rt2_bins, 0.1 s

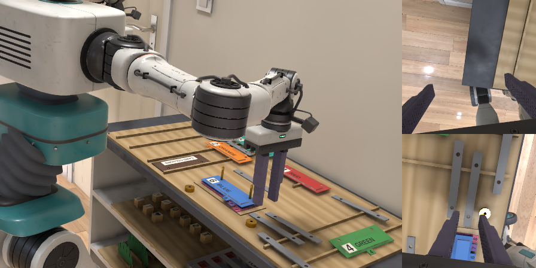R 250 -494 871, -1 -4 -100, -96 28 0, 35. L 410 180 953, 0 0 -100, 0 -100 0, 128. Base. Camera -705 -971 1399, 76 54 -35, 61 -79 11

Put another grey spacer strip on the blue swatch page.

0 125 119 122 127 128 128 185 128 128 128 128 128 128 0 128 128 128
